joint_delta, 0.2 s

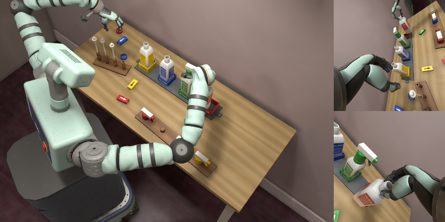R joints 92 50 -50 79 101 -91 49, 652 -131 237, -1 0 -100, 91 43 -1, 17, tips 13 24 104, 21 53 105, 6 53 106. L joints 56 115 -18 120 139 -74 28, 427 308 306, 0 0 -100, -87 49 0, 40, tips 12 -13 105, 20 -66 105, 6 -66 105. Torso joints 179. Base. Camera 75 -755 1385, 27 45 -85, 86 -51 0

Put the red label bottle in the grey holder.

R516442505381475527411485t501517495i498492498m500492497 L500501500500501501500501t500500500i500500500 B500500500
